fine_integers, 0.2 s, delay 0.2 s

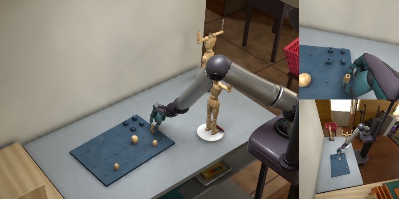R 622 268 55, 13 36 -93, 95 -33 0, 16, tips 15 25 124, 15 68 126, 7 44 74, -10 40 66, -21 39 60. Base. Camera -703 1328 1517, 62 -49 -61, -62 -79 0
62245,26759,5467,-23484,-16746,-4628,1576,1484,2536,12413,1477,6824,12556,659,4401,7378,-961,3989,6591,-2111,3885,5965,0,0,0

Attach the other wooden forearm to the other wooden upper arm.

62217,26699,4482,-23486,-16741,-4640,1599,1486,2546,12413,1467,6790,12549,653,4412,7400,-964,3997,6594,-2089,3877,5966,18,0,4
